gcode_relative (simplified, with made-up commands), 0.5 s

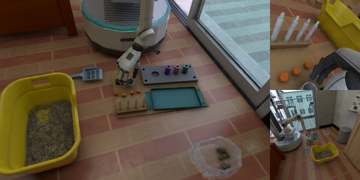R 545 -36 58, -1 -1 -100, 64 -77 0, 58, tips 21 27 176, 34 106 178, 9 106 178, -14 57 94, -30 55 84. Base. Camera 1289 -137 895, -61 11 -78, 14 99 4

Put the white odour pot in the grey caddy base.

G91 G1 X0.1 Y0.0 Z-14.3 A0.0 B0.0 C0.0 S56.7
M100 (thumb) -0.2 4.1 0.0
M100 (index) 0.0 -2.8 0.0
M100 (middle) 0.0 -1.8 0.0
